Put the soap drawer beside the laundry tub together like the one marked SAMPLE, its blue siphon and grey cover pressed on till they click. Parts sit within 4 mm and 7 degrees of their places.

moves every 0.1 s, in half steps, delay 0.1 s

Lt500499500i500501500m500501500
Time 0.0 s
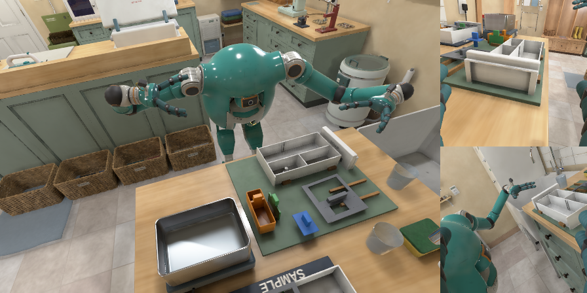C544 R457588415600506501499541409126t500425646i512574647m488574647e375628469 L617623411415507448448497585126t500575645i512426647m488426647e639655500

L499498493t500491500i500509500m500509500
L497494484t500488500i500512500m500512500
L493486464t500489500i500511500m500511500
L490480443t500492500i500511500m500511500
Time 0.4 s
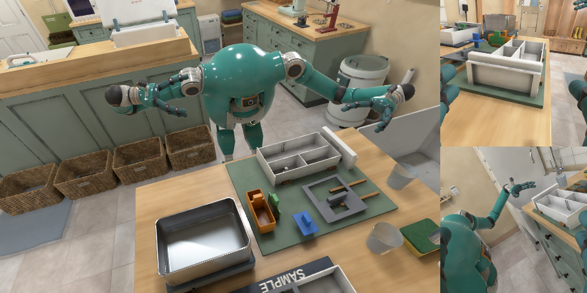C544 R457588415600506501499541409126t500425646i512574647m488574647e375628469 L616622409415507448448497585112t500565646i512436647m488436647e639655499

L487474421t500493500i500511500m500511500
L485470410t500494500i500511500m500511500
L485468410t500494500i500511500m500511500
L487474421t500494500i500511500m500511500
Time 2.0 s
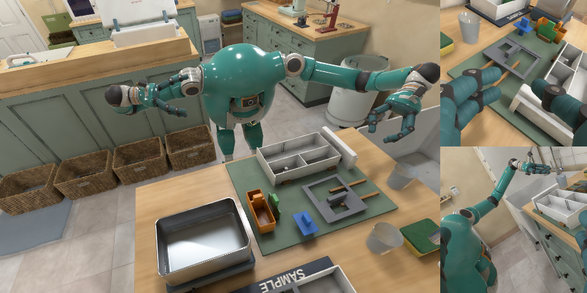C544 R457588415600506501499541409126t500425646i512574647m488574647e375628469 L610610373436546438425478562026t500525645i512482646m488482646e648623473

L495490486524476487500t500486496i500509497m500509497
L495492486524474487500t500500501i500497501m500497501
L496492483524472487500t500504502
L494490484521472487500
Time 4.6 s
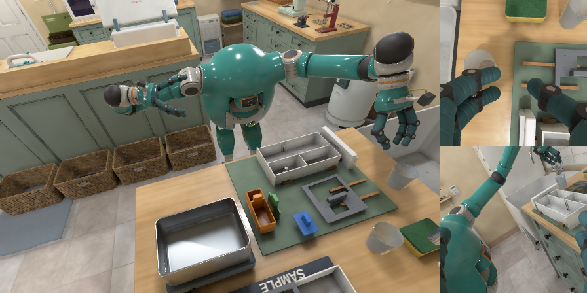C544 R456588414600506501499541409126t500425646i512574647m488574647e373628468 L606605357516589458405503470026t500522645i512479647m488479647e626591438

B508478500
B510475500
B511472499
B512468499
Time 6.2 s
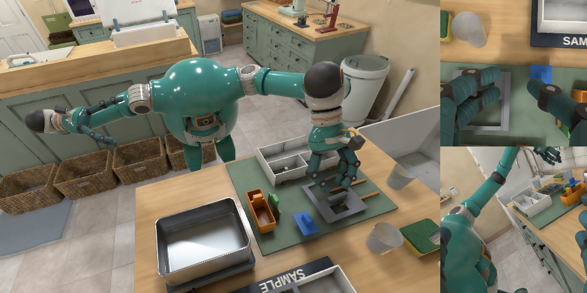C544 R405588383600506501499541409126t500425646i512574647m488574647e323628438 L555605326516589458405503470026t500522645i512479647m488479647e576591407

B508478500
B507482500
B505487500
B503491500
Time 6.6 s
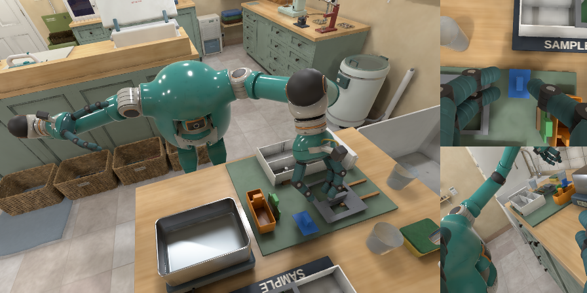C544 R397588379600506501498541409126t500425646i512574647m488574647e314628433 L547605322516589458405503470026t500522645i512479647m488479647e567591401

B502495500
hold
hold
hold
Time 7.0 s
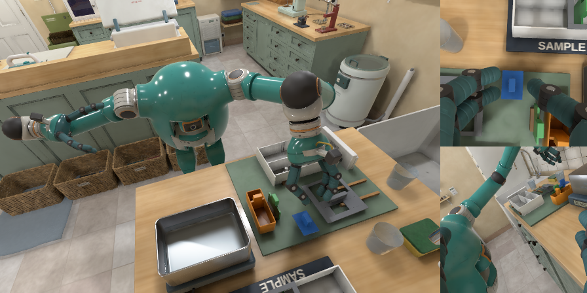C544 R394588377600506501498541409126t500425646i512574647m488574647e312628431 L544605320516589458405503470026t500523645i512479647m488479647e565591400

hold
hold
hold
hold
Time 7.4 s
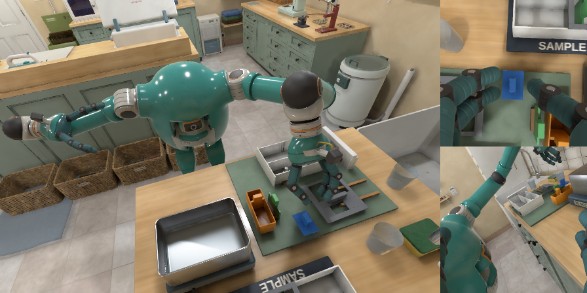C544 R394588377600506501498541409126t500425646i512574647m488574647e312628431 L544605320516589458405503470026t500522645i512479647m488479647e565591400

L500508500
L501520502
L501534502
L501544502
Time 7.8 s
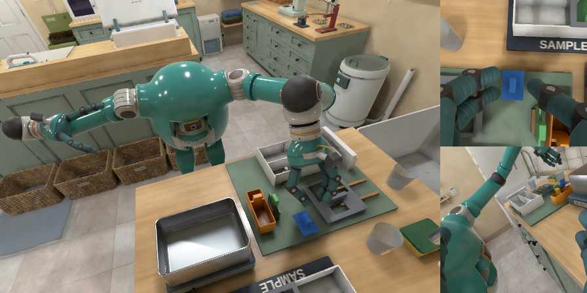C544 R394588377600506501498541409126t500425646i512574647m488574647e312628431 L544608320516589458405503470026t500522645i512479647m488479647e565592400

L504552502
L504552502
L501550502
L501550502
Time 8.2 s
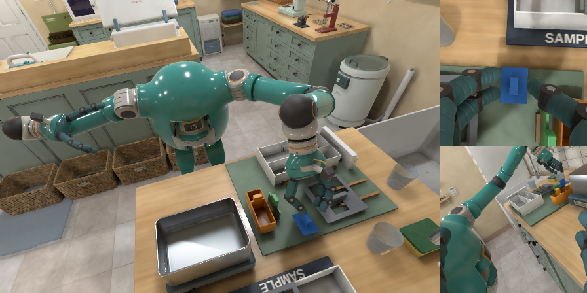C544 R394588377600506501498541409126t500425646i512574647m488574647e312628431 L545619320516589458405503470026t500522645i512479647m488479647e568597403

L501552502
L500550500t500496500i500505500m500505500
L500538500
L500526500t500495500i500505500m500505500
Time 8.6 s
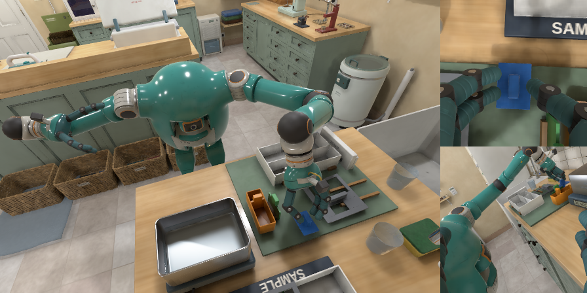C544 R394588377600506501498541409126t500425646i512574647m488574647e312628431 L545629320516589458405503470023t500521645i512481647m488481647e571602404

L500512500t500498499i500503499m500503499
Lt500491497i500508497m500508497
Lt500498499i500503499m500503499
Lt500492497i500507498m500507498
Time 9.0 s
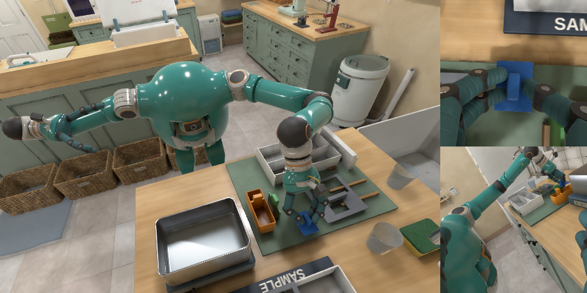C544 R394588377600506501498541409126t500425646i512574647m488574647e312628431 L545632320516589458405503470010t500514644i512487645m488487645e571603405

Lt500483492i500513495m500513495
Lt500474485i500520490m500520490
Lt500476486
L500500500t500476486i500520490m500521490
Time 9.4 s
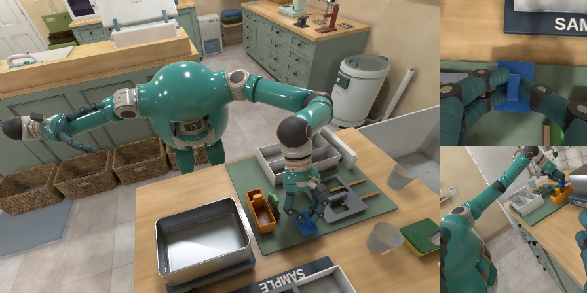C544 R394588377600506501498541409126t500425646i512574647m488574647e312628431 L545632320516589458405503470006t500512643i512489645m488489645e571603405

Lt500476487
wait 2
L500490500
L500478500
L500460500498498501500
L500450503500494500500
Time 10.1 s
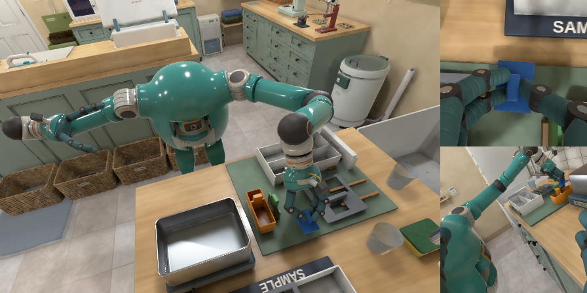C544 R394588377600506501498541409126t500425646i512574647m488574647e312628431 L545628320516589458405503470005t500512643i512489645m488489645e571602405

L500446506500486500500
L498450507500476500500
L498456513500468500500e484468488
L497464521500464500500e489458496
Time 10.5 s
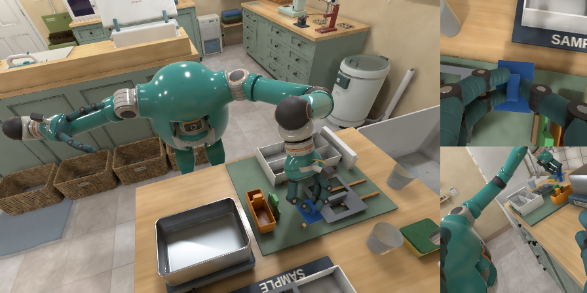C544 R394588377600506501498541409126t500425646i512574647m488574647e312628431 L545617322521589460409503458005t500512643i512489645m488489645e568597402

L499470530500462500500e494460502
Re498498504 L498474534498462501500e495464504
L496486538501464502500e497472505
L496490541501464502500e498472507
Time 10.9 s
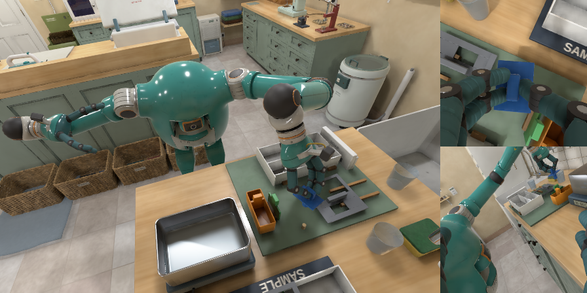C544 R394589377600506501498541409126t500425646i512574647m488574647e312628432 L545611328531589468425503434005t500512643i512489645m488489645e566589402

L497494542500464500500e501468513
L497498542500464500500e501470513
L498502544500462500500e498478507
L499498541498462501500e498472510
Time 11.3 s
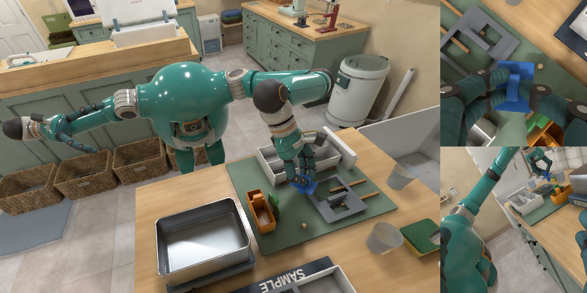C544 R394588377600506501498541409126t500425646i512574647m488574647e312628431 L544610338539589478445503416005t500512643i512489645m488489645e566583404

L499502541501464502500e496468511
L497500542501464502500e498464515
L497500542500464500500e496462517
L498500544500462500500e497466518
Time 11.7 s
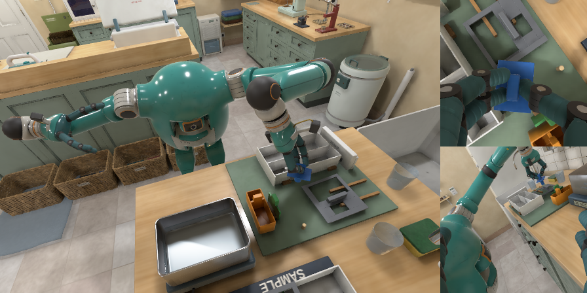C544 R394588377600506501498541409126t500425646i512574647m488574647e312627431 L543610347544589489470503405005t500512643i512489645m488489645e566576407

L498500544501462502500e496468517
L499500541501464502500e496468517
L499502541501464502500e497472518
L499504541498462501500e499478517
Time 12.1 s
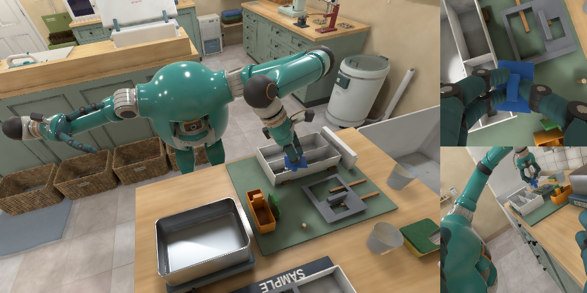C544 R394588377600506501498541409126t500425646i512574647m488574647e312627431 L543610357545589502498503400005t500512643i512489645m488489645e565569411

L499512538500462500500e500482516
L499520535500464500500e499484511
L498530525501470502500e499490508
L499534517501476502500e500498503
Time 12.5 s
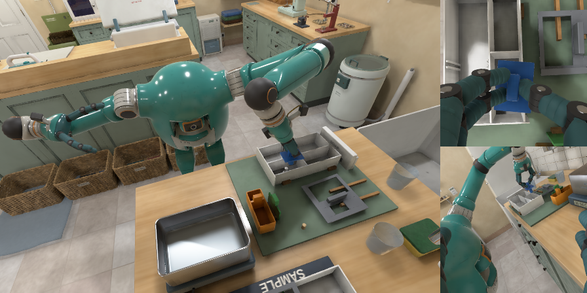C544 R394588377600506501498541409126t500425646i512574647m488574647e312627431 L543613364543589513522503403005t500512643i512489645m488489645e565565414

L499532508500484500500
L500524503498492501500
L500514500
hold
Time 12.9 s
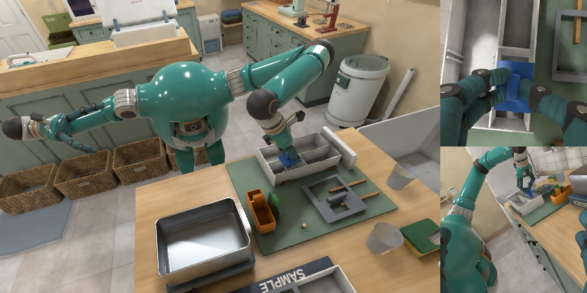C544 R394588377600506501498541409126t500425646i512574647m488574647e312628431 L542620367541590518535503406005t500512643i512489645m488489645e565565414

hold
hold
L499502498504500499500
L495506497509500498500
L493508495510500496500t500477488i500521490m500521489e481492482
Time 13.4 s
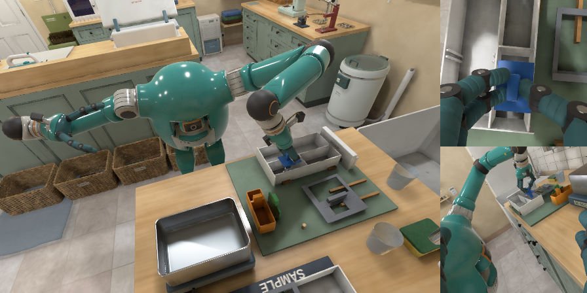C544 R394588377600506501498541409126t500425646i512574647m488574647e312628431 L542620367541589519535504406005t500512643i512489645m488489645e565565413

L496510498e486490491
L498510501503500500500e495496497
L501512502e497498500
L502510499
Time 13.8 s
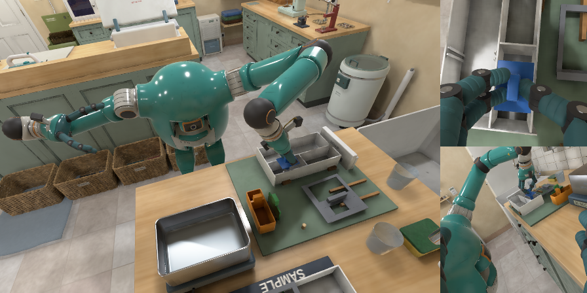C544 R394588377600506501498541409126t500425646i512574647m488574647e312627431 L541622367542588524535509407005t500512643i512489645m488489645e562564411

L500510500
L500512500
L500512500
L500512500
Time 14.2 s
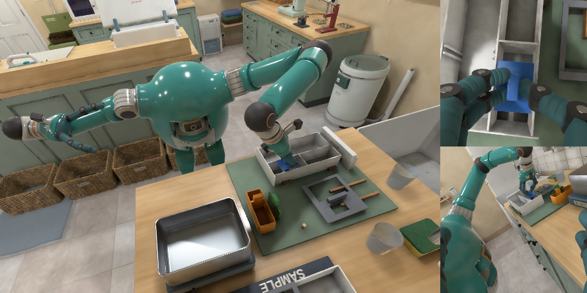C544 R394588377600506501498541409126t500425646i512574647m488574647e312628431 L541624367542588524535509407005t500512643i512489645m488489645e562565411

L500512500
L500512500
L500512500
L500512500
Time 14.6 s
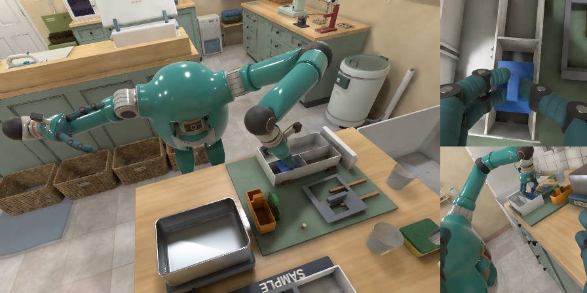C544 R394588377600506501498541409126t500425646i512574647m488574647e312628431 L541627367542588524535509407005t500512643i512489645m488489645e563565410

L500508500
L500500500
hold
hold
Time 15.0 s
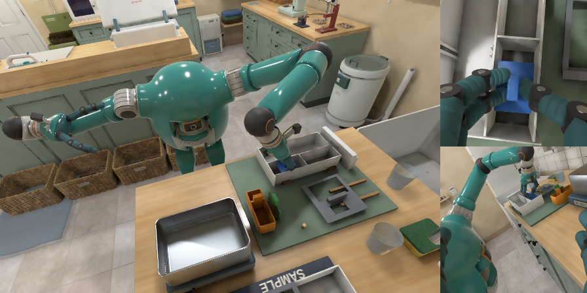C544 R394588377600506501498541409126t500425646i512574647m488574647e312628431 L541628367542588524535509407005t500512643i512489645m488489645e563566410

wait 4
L502506499
L502510499
L500514500
L500520500
L502524499
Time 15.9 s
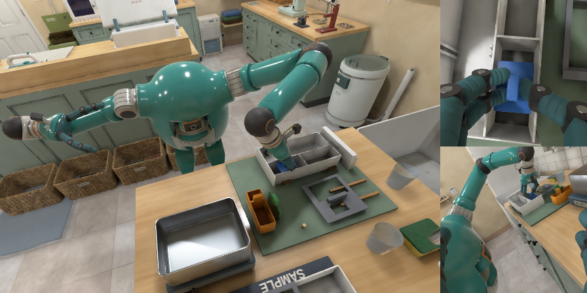C544 R394588377600506501498541409126t500425646i512574647m488574647e312628431 L541628367542588523535508407005t500512643i512489645m488489645e563566410

L503526500t500476486i500520490m500520491
L503530500
L503534500
L503502497500500500500
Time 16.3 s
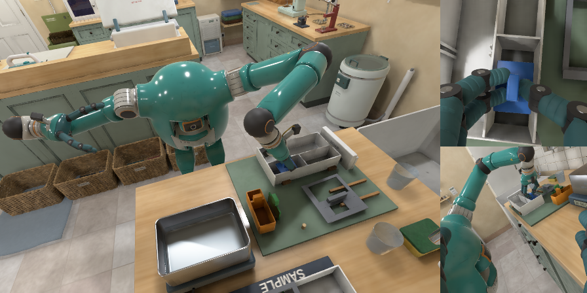C544 R394588377600506501498541409126t500425646i512574647m488574647e312628431 L541629367542588523535508407005t500511642i512489645m488489644e563566410

L502500499
L502504499
hold
hold
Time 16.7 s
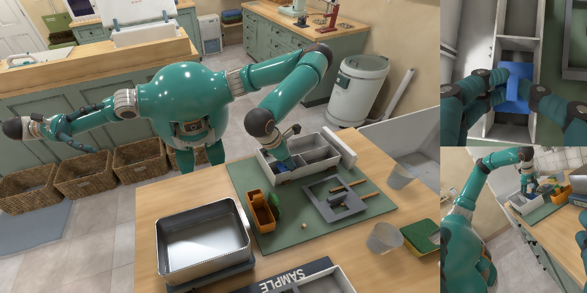C544 R394588377600506501498541409126t500425646i512574647m488574647e312628431 L541628366542588523535508407005t500511642i512488645m488488645e563566410

hold
L500500500
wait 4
Lt500488495i500511496m500511496
Lt500499500i500501500m500501500
Lt500501500i500499500m500499500
Lt500502500i500497500m500497500
Lt500502499
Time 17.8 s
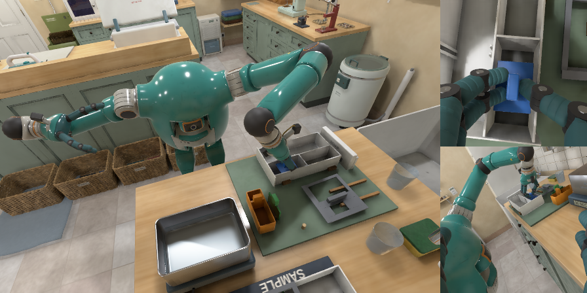C544 R394588377600506501498541409126t500425646i512574647m488574647e312628431 L541628366542588523535508407009t500513643i512487646m488487646e563566410

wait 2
Lt500502501i500498500m500497500
L500496500t500503502i500497501m500497501
L500490500501500502500t500504502i500496501m500497501
L500476500t500504502m500498501
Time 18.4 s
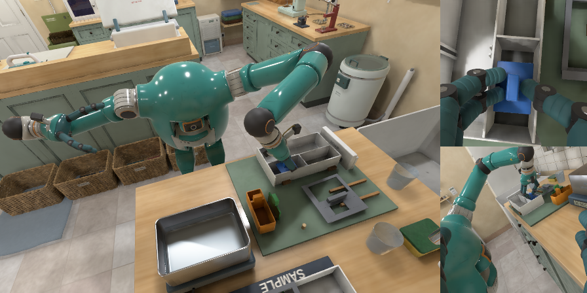C544 R394588377600506501498541409126t500425646i512574647m488574647e312628431 L541628366542588523535508407015t500516643i512484646m488483646e563566410

L499456498m500498500
L493448492498502501500t500504501i500497500m500496500
L483452483497502505500m500497500
L471468470497502508500
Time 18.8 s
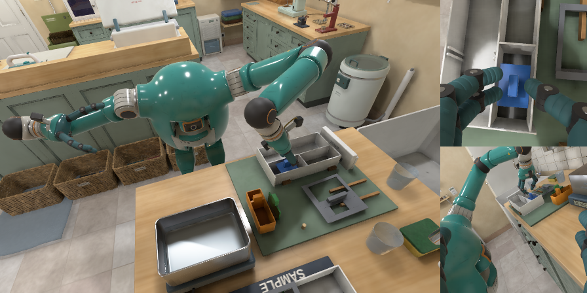C544 R394588377600506501498541409126t500425646i512574647m488574647e312628431 L541621366542588523535508407021t500520645i512481646m488481646e562564411

L462486456496504511500
L453500446493506514500
L443508438492506515500
L438510435492506515500e455502460
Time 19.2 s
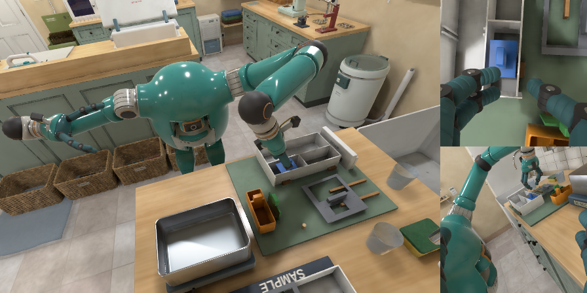C544 R394588377600506501498541409126t500425646i512574647m488574647e312628431 L533616357534592518531507405026t500522646i512479646m488479646e557563406

L437510433492506518500
L443508438492506515500
L454508450494504511500
L464506462494502508500
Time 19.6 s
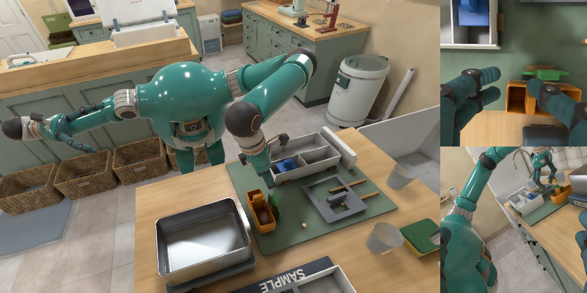C544 R394588377600506501498541409126t500425646i512574647m488574647e312628431 L519618343524596512526506404026t500522646i512479646m488479646e547565397

L476504476
L488502486
L495500494
hold
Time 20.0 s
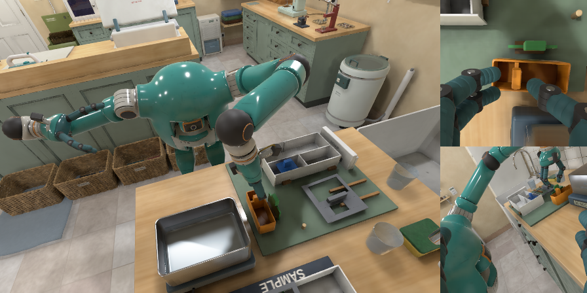C544 R394588377600506501498541409126t500425646i512574647m488574647e312628431 L514619336521597510526504403026t500522646i512479646m488479646e542566393

hold
L501500502
L501504502
L502512499
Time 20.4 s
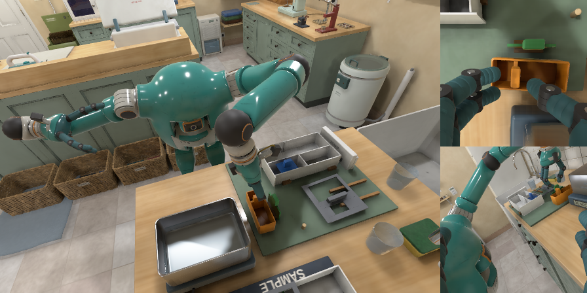C544 R394588377600506501498541409126t500425646i512574647m488574647e312628431 L514619336521597509526504403026t500522646i512479646m488479646e542566393

L503526497
L503540497
L503542500498500501500t500495500i500504500m500505500
L500532500
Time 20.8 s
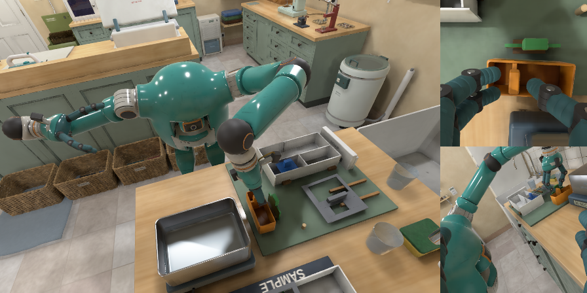C544 R394588377600506501498541409126t500425646i512574647m488574647e312628431 L514626336521597509526504403026t500522646i512479646m488479646e543568393

L500518500t500495500i500504500
L500508500i500501500m500501500
Lt500492497i500506498m500506498
Lt500498499i500501500m500501500
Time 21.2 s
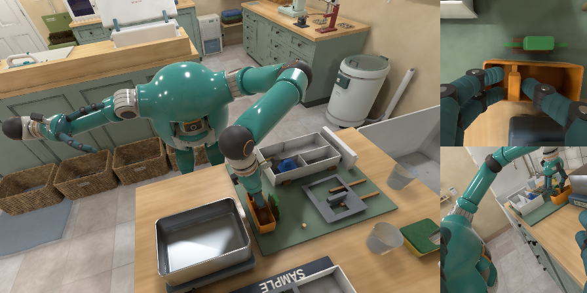C544 R394588377600506501498541409126t500425646i512574647m488574647e312628431 L514629336520598509526503403016t500517645i512483646m488483646e544570392

Lt500494498i500504499m500505499
Lt500490496i500508498m500508497
Lt500484493i500512495m500513495
hold
